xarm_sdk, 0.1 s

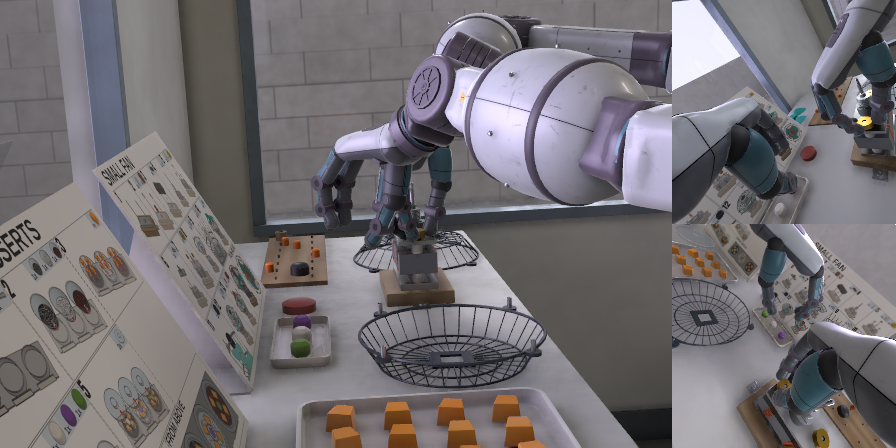R 658 -29 114, 0 0 -100, 84 54 0, 15, tips 21 39 154, 30 75 155, 6 76 155. L 744 97 147, 25 -24 -94, -69 64 -35, 40, tips 22 -28 153, 30 -88 154, 6 -88 154. Base. Camera 707 1263 386, 5 -98 -20, -100 -4 -5
right.set_servo_cartesian([658.3, -29.5, 114.5, -179.9, 0.2, 122.6])
right.set_gripper_position(110)
right.move_thumb(21.4, 39.3, 153.6)
right.move_index(29.9, 74.6, 154.8)
right.move_middle(6.0, 75.7, 155.2)
left.set_servo_cartesian([743.7, 96.9, 146.9, -159.7, -0.1, -133.1])
left.set_gripper_position(287)
left.move_thumb(21.6, -27.7, 153.3)
left.move_index(29.6, -88.3, 154.4)
left.move_middle(6.1, -88.4, 154.3)
base.move(0.0, 0.0, 0.0)

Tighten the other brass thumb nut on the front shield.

right.set_servo_cartesian([658.7, -29.7, 113.2, -180.0, 0.2, 122.6])
right.set_gripper_position(3)
right.move_thumb(24.4, 70.3, 141.6)
right.move_index(28.9, 55.6, 147.8)
right.move_middle(6.0, 63.7, 150.2)
left.set_servo_cartesian([743.9, 97.1, 146.9, -159.8, -0.1, -133.1])
left.set_gripper_position(285)
left.move_thumb(21.8, -27.7, 153.3)
left.move_index(29.6, -87.6, 154.0)
left.move_middle(6.1, -87.6, 154.5)
base.move(0.0, -0.1, 0.0)
